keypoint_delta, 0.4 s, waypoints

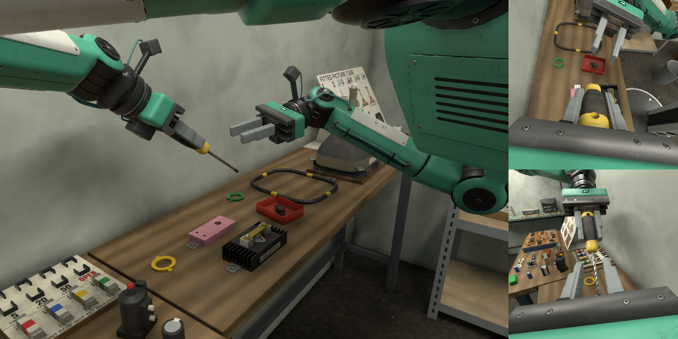R -27 193 712, -82 14 -55, -56 -13 82, 30. L -115 185 646, 57 65 50, 68 -4 -73, 31. Camera 414, 0 35 94, 100 0 0

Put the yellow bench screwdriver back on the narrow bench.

R494504496500500500500500500 L500499500479502523522500478
